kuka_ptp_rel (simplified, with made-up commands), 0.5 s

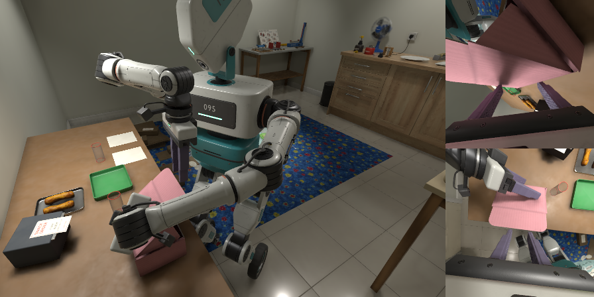R joints 119 3 -91 86 -65 94 114, 385 50 215, 6 -4 -100, -51 -86 1, 42. L joints 90 12 -99 47 -34 82 -38, 514 -43 99, -38 -66 -65, 78 15 -61, 95. Torso joints 278. Base. Camera 776 415 622, -73 -42 -53, -50 86 1

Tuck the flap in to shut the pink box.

R: PTP_REL {A1 1.23, A2 -4.99, A3 -5.46, A4 6.69, A5 -8.05, A6 -4.24, A7 7.70}
L: PTP_REL {A1 -0.02, A2 -0.02, A3 0.00, A4 -0.06, A5 0.01, A6 0.03, A7 -0.03}
